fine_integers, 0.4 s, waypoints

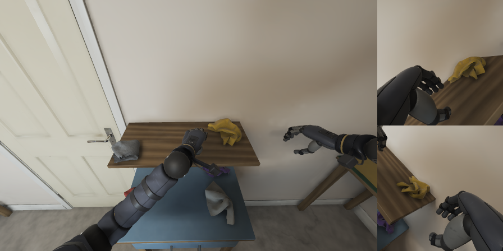R 532 -400 1234, 38 18 -91, 82 39 42, 40, tips 15 19 124, 21 74 125, 4 75 125, -12 75 121, -28 77 109. L 565 -54 1202, 53 -21 -82, -76 31 -57, 40, tips 15 -19 124, 21 -74 125, 4 -74 125, -12 -75 122, -28 -77 109. Base. Head 0 38. Camera 136 0 1639, 79 0 -62, 0 -100 0
53176,-39986,123411,15217,24235,5348,4034,1486,1896,12426,2069,7403,12522,383,7457,12520,-1226,7472,12139,-2755,7698,10946,56517,-5447,120229,-15187,22481,-6981,3988,1509,-1945,12402,2076,-7441,12508,390,-7423,12497,-1229,-7512,12185,-2782,-7664,10917,0,0,0,-15,6641

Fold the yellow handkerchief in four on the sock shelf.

53231,-40011,123383,15226,24235,5354,4051,1492,1869,12407,2072,7396,12523,380,7453,12524,-1228,7456,12135,-2749,7683,10946,62802,-16949,115804,-15638,22096,-6883,3999,1520,-1922,12403,2073,-7446,12505,392,-7429,12494,-1226,-7517,12182,-2778,-7682,10916,-2,0,1,-4,6627
